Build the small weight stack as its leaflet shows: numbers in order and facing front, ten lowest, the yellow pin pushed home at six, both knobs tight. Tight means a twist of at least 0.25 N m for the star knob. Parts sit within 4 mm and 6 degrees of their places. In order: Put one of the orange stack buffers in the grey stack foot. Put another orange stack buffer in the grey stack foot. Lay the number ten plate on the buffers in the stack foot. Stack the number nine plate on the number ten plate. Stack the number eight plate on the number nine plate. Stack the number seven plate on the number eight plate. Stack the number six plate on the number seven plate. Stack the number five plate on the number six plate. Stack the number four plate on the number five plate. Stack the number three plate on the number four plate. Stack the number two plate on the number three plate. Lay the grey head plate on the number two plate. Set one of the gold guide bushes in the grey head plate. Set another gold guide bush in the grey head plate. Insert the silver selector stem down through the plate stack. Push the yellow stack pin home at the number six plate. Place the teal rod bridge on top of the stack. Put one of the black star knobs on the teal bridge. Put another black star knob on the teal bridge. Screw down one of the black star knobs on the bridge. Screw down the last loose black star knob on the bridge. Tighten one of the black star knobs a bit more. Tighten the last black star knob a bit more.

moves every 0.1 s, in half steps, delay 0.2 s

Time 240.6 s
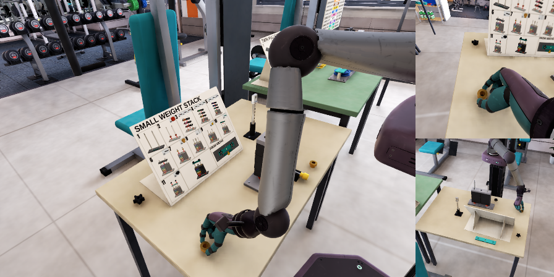C534 R489654346455586478457500590013t515527625i515567625m506543574r490540566l479539560e540533370

Rm500500497r500500497
R502496501t502517495i502483495m500500497r500500497l501501498
R502494501m500500497l500500498
R502486501m500500497r500500497l500500498
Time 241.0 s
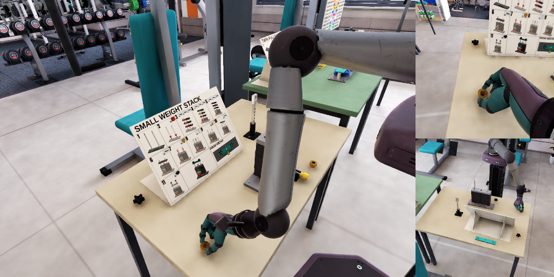C534 R489654346455586478457500590011t515529624i516566625m507544570r490540562l479540556e540533370

R502478501m500500497r500500497l500500498
R502468501
R502462499m500500497r500501497l500501498
R502460499
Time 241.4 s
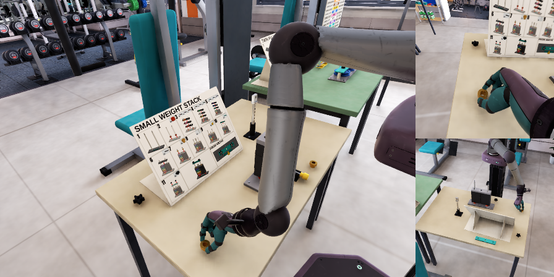C534 R489652346455586478457500590011t515529624i515566625m507544567r491540559l479540554e540530370

R504468499
R502476501m500501498r499501499l500501498
hold
hold
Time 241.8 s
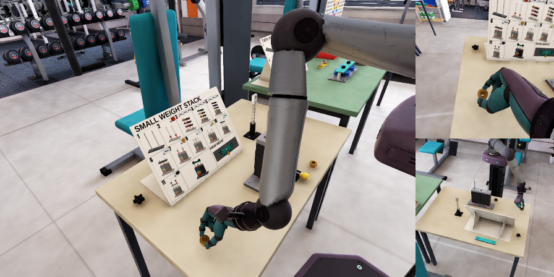C534 R489647346455586478457500590011t515529624i515566625m507544564r491541557l479541552e541526371

Rr500501499
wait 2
R509488507500502500500
R514474516500506500500
R526448532500514500500
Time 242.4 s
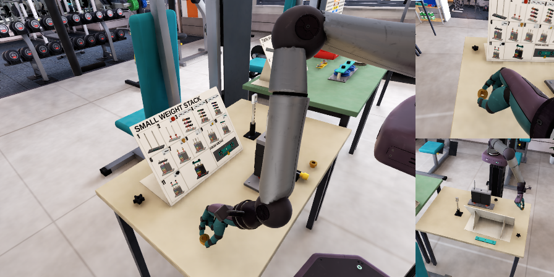C534 R489646346455586478457500590011t515529624i515566625m507545563r490543556l478541551e541524371

R539424546500520500500
R551400560500528500500
R561386569502532501500
R564376574500534500500
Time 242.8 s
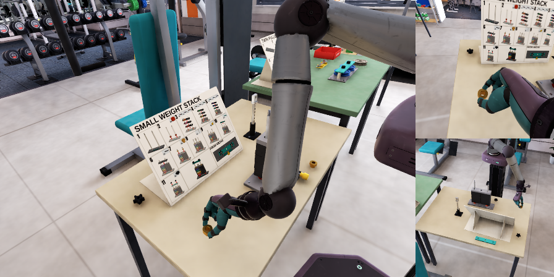C534 R494637352453586482465501594011t515529624i515566625m507545563r490543556l478541551e544514375

R565374577502534501500e564386545
R565372579500536500500
R567372579500536500500
R567372579500536500500
